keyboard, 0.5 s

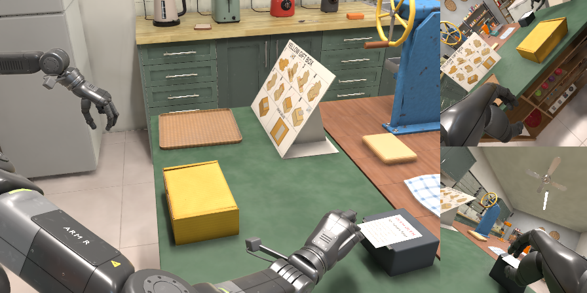R 234 586 667, 51 60 62, 49 -79 37, 22, tips 15 28 124, 24 65 125, 6 66 125, -10 40 66, -21 39 60. L -377 549 1129, 0 100 0, -100 0 5, 30, tips 15 -24 124, 24 -69 125, 6 -69 126, -10 -40 66, -21 -39 60. Base. Camera 688, -1 49 87, 100 3 0

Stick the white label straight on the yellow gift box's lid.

R> d23 f22 w3 i10 e8 l3
